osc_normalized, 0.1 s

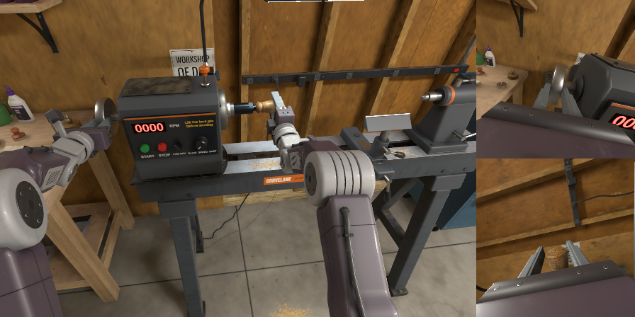R 764 -224 206, 99 -1 10, 10 0 -99, 54. L 692 304 216, 97 1 -23, 1 -100 0, 27. Camera 23 -10 612, 76 -10 -65, -13 -99 0

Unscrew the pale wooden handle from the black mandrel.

[0.013, 0.001, 0.007, -0.001, 0.034, 0.001, 0.06, -0.002, 0.003, -0.004, -0.003, -0.026, 0.002, 1.00]
